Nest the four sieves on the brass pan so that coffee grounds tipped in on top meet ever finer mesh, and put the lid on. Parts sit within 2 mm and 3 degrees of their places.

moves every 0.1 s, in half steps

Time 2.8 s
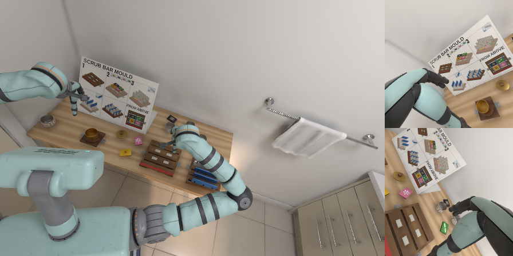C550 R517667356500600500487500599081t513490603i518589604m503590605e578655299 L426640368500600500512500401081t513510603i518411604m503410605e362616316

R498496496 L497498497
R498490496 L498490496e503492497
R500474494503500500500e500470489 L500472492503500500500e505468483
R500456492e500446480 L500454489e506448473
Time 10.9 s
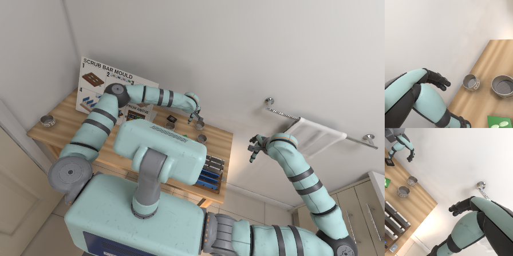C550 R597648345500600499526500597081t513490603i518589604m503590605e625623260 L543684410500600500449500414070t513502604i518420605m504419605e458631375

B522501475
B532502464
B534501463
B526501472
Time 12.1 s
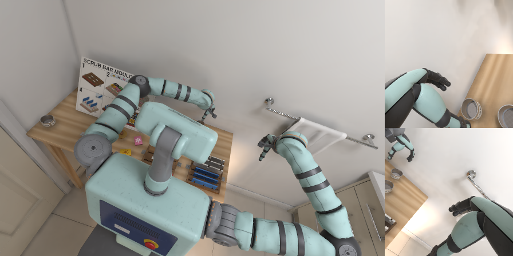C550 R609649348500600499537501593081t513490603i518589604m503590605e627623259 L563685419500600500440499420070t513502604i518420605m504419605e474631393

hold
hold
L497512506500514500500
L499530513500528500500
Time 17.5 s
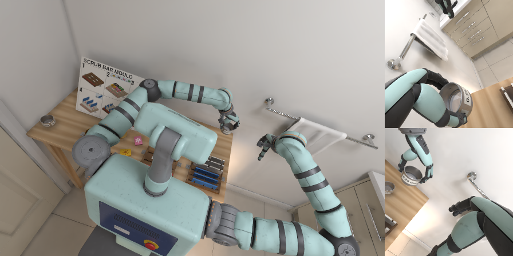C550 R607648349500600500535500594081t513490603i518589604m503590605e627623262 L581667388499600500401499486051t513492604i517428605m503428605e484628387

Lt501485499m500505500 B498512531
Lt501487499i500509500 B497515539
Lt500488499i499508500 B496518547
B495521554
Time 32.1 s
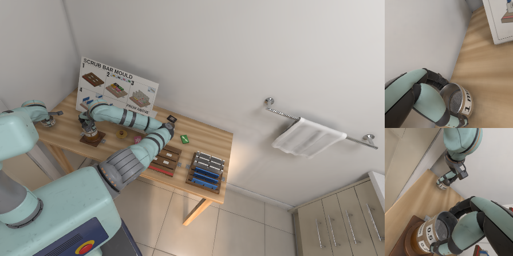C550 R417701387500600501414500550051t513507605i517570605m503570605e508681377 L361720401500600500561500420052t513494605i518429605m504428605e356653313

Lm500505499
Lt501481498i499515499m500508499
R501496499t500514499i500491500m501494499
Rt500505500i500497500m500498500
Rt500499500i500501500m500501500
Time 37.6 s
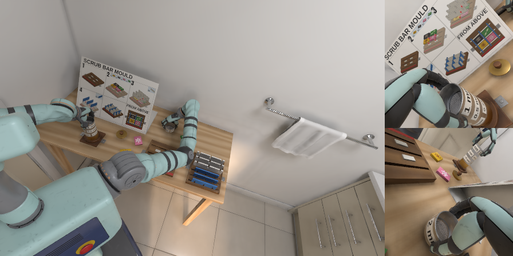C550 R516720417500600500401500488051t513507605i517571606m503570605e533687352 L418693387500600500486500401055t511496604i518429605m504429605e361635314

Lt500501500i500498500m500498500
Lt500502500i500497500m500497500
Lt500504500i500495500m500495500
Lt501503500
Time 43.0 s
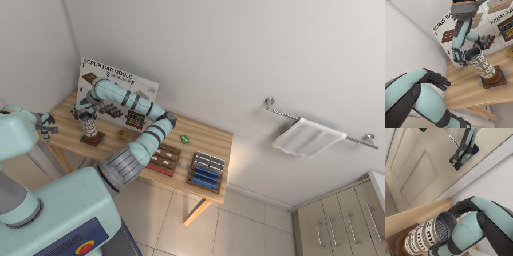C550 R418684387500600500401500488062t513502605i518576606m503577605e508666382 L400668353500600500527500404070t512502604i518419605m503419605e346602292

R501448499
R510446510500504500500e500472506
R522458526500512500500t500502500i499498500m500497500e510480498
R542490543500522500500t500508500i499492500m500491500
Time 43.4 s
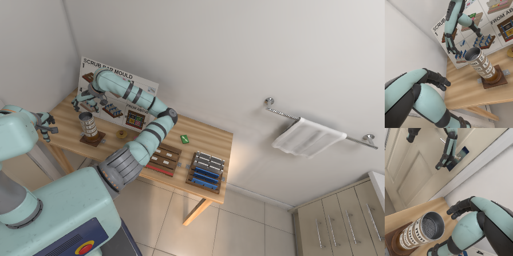C550 R421675392500600500400500494066t513500605i518579606m503578605e509660383 L400668353500600500527500404070t512502604i518419605m503419605e346602292

R561520552500530500500t500511500i500489500m500488500
R568544545500534500500t500510500i500490500m500488500
R569560530501534499500t500510500i500491500m500495500e558528453
R567570514501534499500t500502500i500496500m500495500e557542446
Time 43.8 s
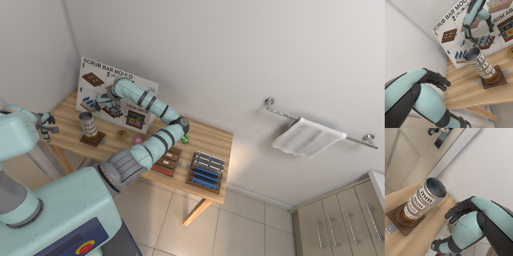C550 R436686401499600499402500520042t513512605i518566606m503566606e522662374 L400668353500600500527500404070t512502604i518419605m503419605e346602292

R564576500501536499500t500503500i500496500e554548441
R560578486501536499500t500499500m500499500e547552437
R555576477501534499500t500505499i500495499m500498499e542554433
R542564476501528499500t500502500i500499500m500499500
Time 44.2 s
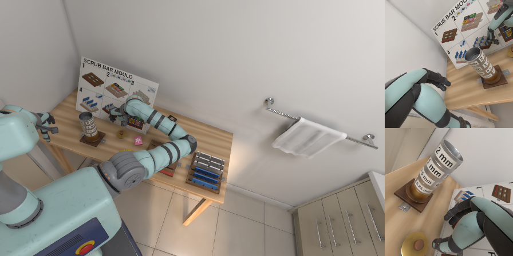C550 R449704398499600500411500545036t513514605i518562605m503564605e534674359 L400668353500600500527500404070t512502604i518419605m503419605e346602292

R526548478500518500500t500504499i500498499m500498499
R514526486499510499500t500501500i500502500m500501500
Rm500501500
R498496496501500499500t500499500
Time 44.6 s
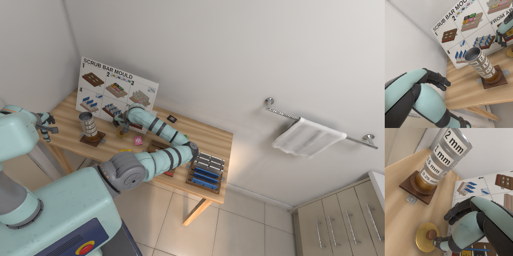C550 R452709396500600500414500551035t513516604i518563605m503564605e536678353 L400668353500600500527500404070t512502604i518419605m503419605e346602292

hold
R500496497
R500500497
R499522499
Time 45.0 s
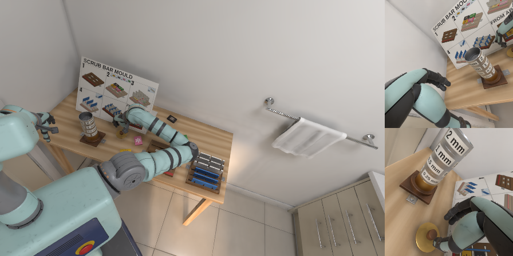C550 R451710396500600500414500551036t513515604i518564605m503564605e536678353 L400668353500600500527500404070t512502604i518419605m503419605e346602292

R500542500t500503500i500497500m500497500
R499546499t500508500i500492500m500492500
R500540497t500512500i500488500m500488500e493534485
R500520497t500511500i500489500m500489500e493524490
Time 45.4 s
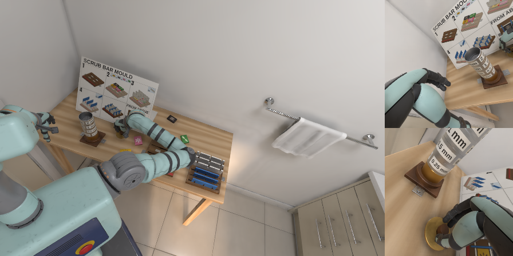C550 R451720397500600500414500551019t513523604i518555605m503555605e535685350 L400668353500600500527500404070t512502604i518419605m503419605e346602292

R500504497t500502500i500498500m500499500
Rt501508498i500495498m500498499
Rt501514495i499491497m500497498
Rt502517494i499489496m500494498
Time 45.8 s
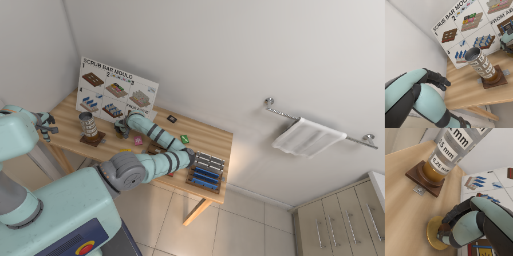C550 R451720397500600500414500551013t513527604i518552605m503553605e535686349 L400668353500600500527500404070t512502604i518419605m503419605e346602292

Rt501510497i500493498m500497499
Rt501510497i500492498m501495499
hold
R500492497
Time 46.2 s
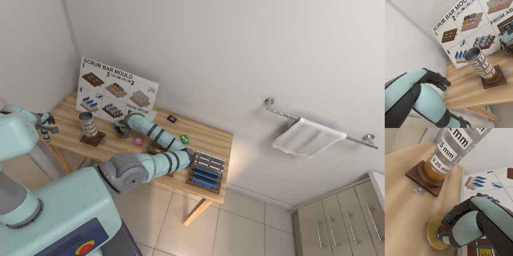C550 R451720397500600500414500551012t513527604i518551605m504553605e535686349 L400668353500600500527500404070t512502604i518419605m503419605e346602292

R499474501
R496450507
R486430520
R478416532t501512496i499492497m500495498
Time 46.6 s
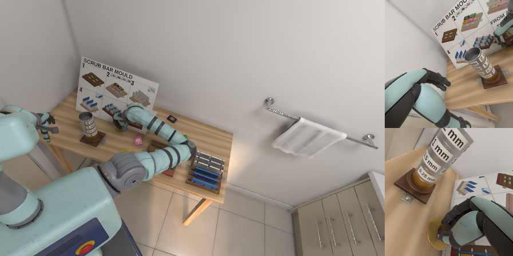C550 R449709400500600500414500551012t513527604i518551605m504553605e534679355 L400668353500600500527500404070t512502604i518419605m503419605e346602292

R473410535t501513495i499491496e476442560
R467408532t501515495i499490496m500494497e469442559
R460408525t501516494i499490496
R454408514
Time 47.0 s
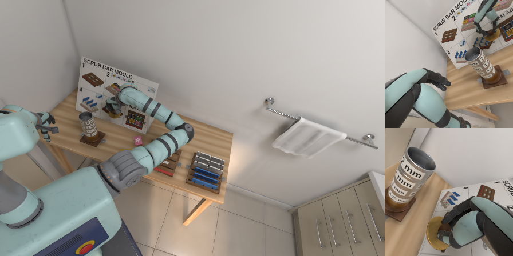C550 R441689407501600500414500551012t513527604i518551605m503552605e528665368 L400668354500600500527500404070t512502604i518419605m503419605e346602292

R449410498
R446414484e460442539
R444424466e454460536
R441436449
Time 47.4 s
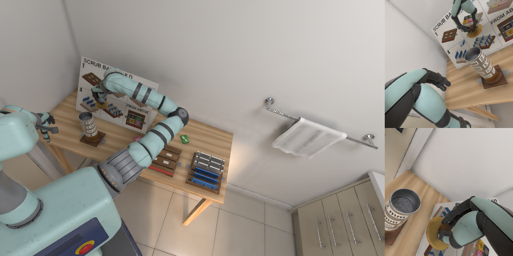C550 R429672403501600500414501551012t513527604i518551605m503553605e519651377 L400668353500600500527500404070t512502604i518419605m503419605e346602292

R440452432
R444468425
R459488433499498501500
R473504450
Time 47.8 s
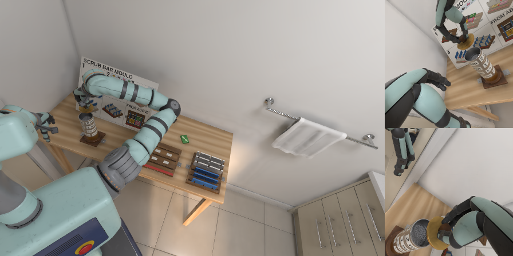C550 R419668388501600500414501551012t513527604i518551605m503553605e509646383 L400668353500600500527500404070t512502604i518419605m503419605e346602292

R488504472
hold
Rt501513496i500492497
Rt501510497i500493498m500495498
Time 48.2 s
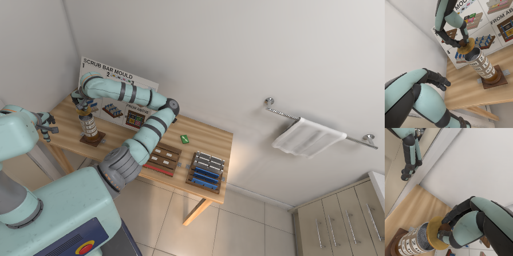C550 R418668386500600500414500550012t513527604i518551605m503553605e508647384 L400668353500600500527500404070t512502604i518419605m503419605e346602292

R498500496
R498512496
R500522497
R500524497e500524500
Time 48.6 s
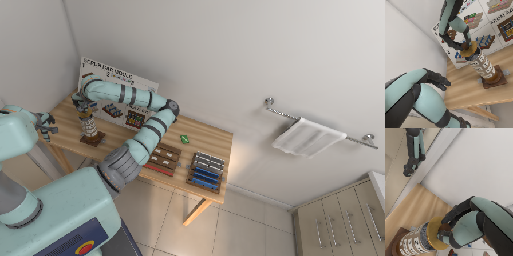C550 R418672386500600500414500550012t513527604i518551605m503552605e508648384 L400668353500600500527500404070t512502604i518419605m503419605e346602292

R500522497
R500518497
R500512497
R500510497
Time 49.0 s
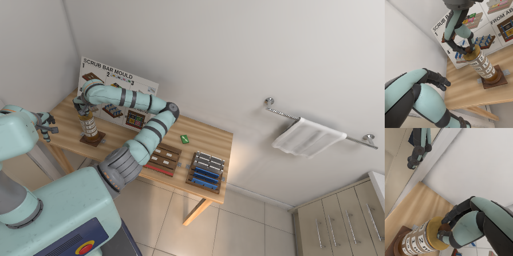C550 R418677386500600500414500550012t513527604i518551605m503552605e509652383 L400668353500600500527500404070t512502604i518419605m503419605e346602292

R500510497
R500506497
hold
Rt501512497m501495498
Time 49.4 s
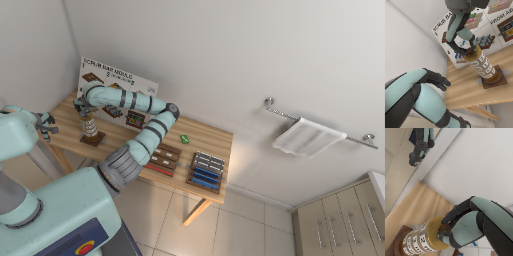C550 R418678386500600500414500550012t513527604i518551605m503552605e509653383 L400668353500600500527500404070t512502604i518419605m503419605e346602292

Rt501513496
Ri499493497
Rt501514495i499491497m500494497
R499498499t501512496i499493498m500495498
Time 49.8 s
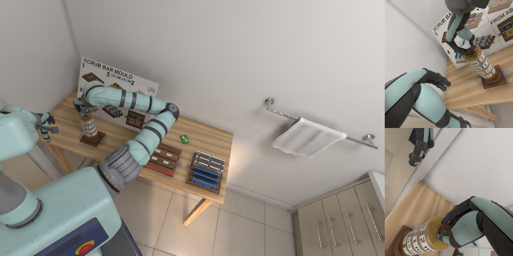C550 R418678386500600500414500550012t513527604i518551605m503552605e509653383 L400668353500600500527500404070t512502604i518419605m503419605e346602292

Rt500504499i500498500m500498500
R500496497t500499500i500501500m500501500
Rt500499500i500501500m500502500
Rt500498500i500502500m500502500
Rt500498500i500502500m500503500
Rt500497500i500503500
hold
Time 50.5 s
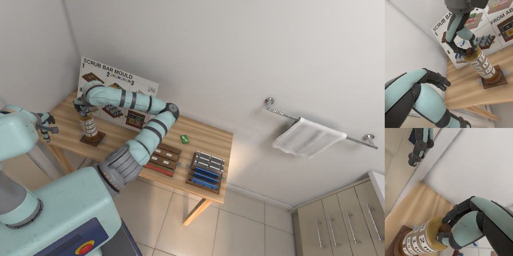C550 R418678387500600500414500550019t513524604i518554605m503556605e509653383 L400668353500600500527500404070t512502604i518419605m503419605e346602292

Ri500503500
Rt500499500m500501500
R500492497t500497500i500503500m500503500
R500470497t500492500i500508500m500508500
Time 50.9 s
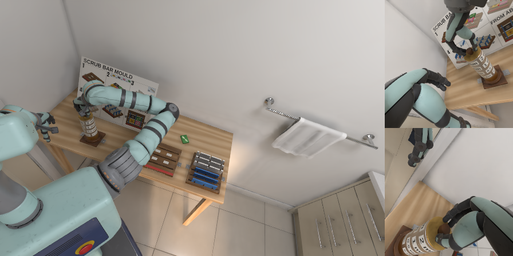C550 R418677387500600500414500550025t513521604i518558605m503558605e509652383 L400668353500600500527500404070t512502604i518419605m503419605e346602292

R500446494500504500500t500487500i500513500m501513500
R505422486500514500500t500483500i500517500m501516500
R512408476500522500500t500481500i500518500m500518500
R519404468500526500500t500484500i500514500m500517500
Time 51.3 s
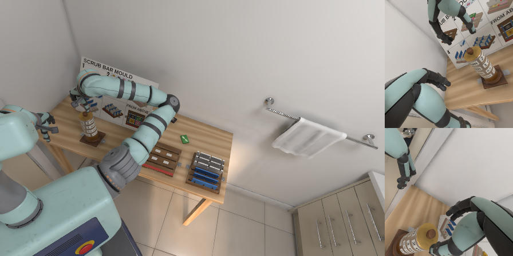C550 R419660383500600500421500561064t512502605i518578606m504578605e507641383 L400668353500600500527500404070t512502604i518419605m503419605e346602292

R523404467500528500500t500489500m500511500e493436493
R526406467500526500500t500494500i500506500e488442492
R527412465500524500500e487446490
R523430470500518500500
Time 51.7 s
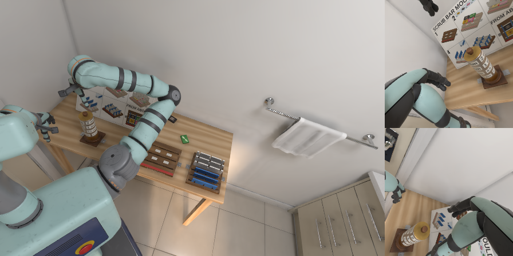C550 R425640377500600500434500575080t512493604i518586605m504585605e506627381 L400668353500600500527500404070t512502604i518419605m503419605e346602292

R516448477500512500500
R508472486
hold
hold
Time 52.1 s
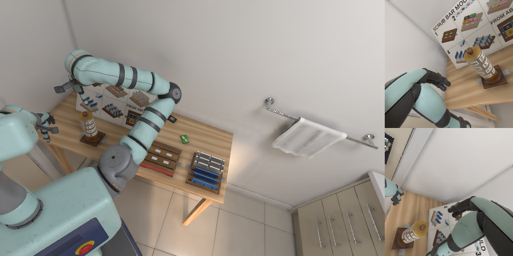C550 R427636375500600500437500577080t512493604i518586605m504585605e506622380 L400668353500600500527500404070t512502604i518419605m503419605e346602292

hold
R500496497
hold
hold
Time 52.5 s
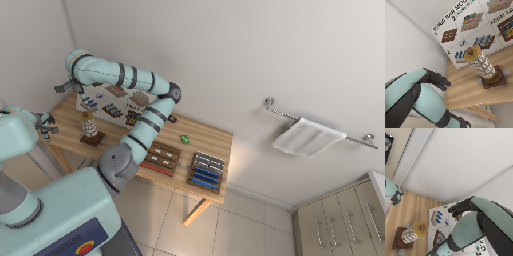C550 R427636375500600500437500577080t512493604i518586605m504585605e506622380 L400668353500600500527500404070t512502604i518419605m503419605e346602292

hold
hold
hold
hold
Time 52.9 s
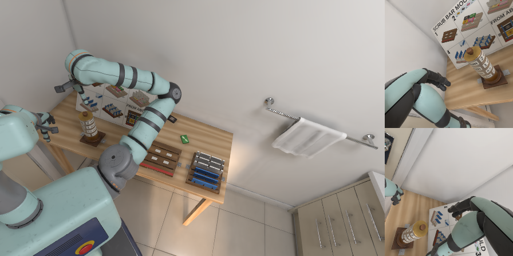C550 R427636375500600500437500577080t512493604i518586605m504585605e506623380 L400668353500600500527500404070t512502604i518419605m503419605e346602292

done
